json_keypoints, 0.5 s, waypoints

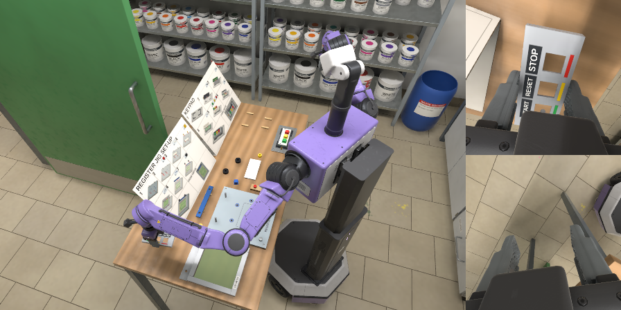R 485 -563 132, 0 0 -100, -95 31 0, 62. L 311 698 86, 1 0 -100, -61 80 -1, 53. Base. Camera -355 818 1321, 49 -39 -78, -66 -75 -4
{"right": {"points": [484.7, -563.1, 252.2, 523.8, -575.7, 132.2, 445.9, -550.0, 132.2]}, "left": {"points": [309.3, 698.2, 206.4, 288.8, 726.9, 86.1, 333.2, 668.6, 86.9]}, "base": [0.0, 0.0, 0.000]}

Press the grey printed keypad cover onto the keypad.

{"right": {"points": [483.7, -563.4, 252.4, 522.9, -575.9, 132.5, 445.0, -550.3, 132.4]}, "left": {"points": [251.4, 557.7, 211.7, 225.6, 576.5, 91.7, 277.2, 538.9, 91.7]}, "base": [-0.1, 0.0, 0.000]}
